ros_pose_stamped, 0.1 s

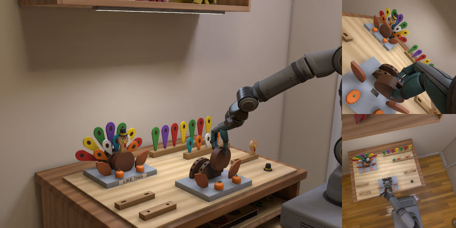R 444 162 1027, -5 0 -100, 100 -3 -5, 19, tips 9 21 106, 19 52 104, 2 53 103. Base. Camera -438 1145 1464, 74 -63 -23, -65 -76 2
pose: {position: {x: 0.4442, y: 0.1625, z: 1.0271}, orientation: {x: -0.717, y: -0.697, z: 0.021, w: 0.018}}
gripper: {position: 0.0185}
thumb: {thumb_x: 0.0093, thumb_y: 0.0213, thumb_z: 0.1063}
index: {index_x: 0.0189, index_y: 0.0517, index_z: 0.1039}
middle: {middle_x: 0.0022, middle_y: 0.0533, middle_z: 0.1031}
base: {forward: 0.0000, left: 0.0000, turn_left: 0.000}

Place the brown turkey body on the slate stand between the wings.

pose: {position: {x: 0.4418, y: 0.1682, z: 1.0047}, orientation: {x: -0.717, y: -0.697, z: 0.017, w: 0.019}}
gripper: {position: 0.0041}
thumb: {thumb_x: 0.0098, thumb_y: 0.0443, thumb_z: 0.0998}
index: {index_x: 0.0178, index_y: 0.0411, index_z: 0.0998}
middle: {middle_x: 0.0033, middle_y: 0.0427, middle_z: 0.0980}
base: {forward: 0.0000, left: 0.0001, turn_left: 0.000}
